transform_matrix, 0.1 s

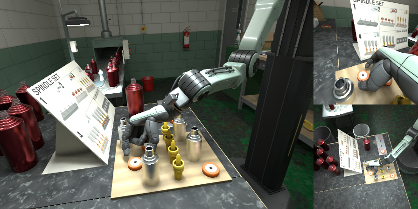R 799 284 45, 37 33 -87, 64 -77 -2, 34, tips 19 19 149, 20 92 150, 8 53 89, -14 49 79. Base. Camera 849 704 391, -25 -88 -41, -96 29 -4
matrix: 0.671 0.641 0.372 0.799 0.549 -0.767 0.332 0.284 0.499 -0.018 -0.867 0.045; gripper: 0.034; thumb: 0.019 0.019 0.149; index: 0.020 0.092 0.150; middle: 0.008 0.053 0.089; ring: -0.014 0.049 0.079
base: 0.000 0.000 0.000

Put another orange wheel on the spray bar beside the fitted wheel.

matrix: 0.670 0.641 0.374 0.802 0.549 -0.767 0.333 0.286 0.500 -0.018 -0.866 0.032; gripper: 0.029; thumb: 0.019 0.023 0.149; index: 0.020 0.087 0.150; middle: 0.007 0.053 0.089; ring: -0.014 0.049 0.081
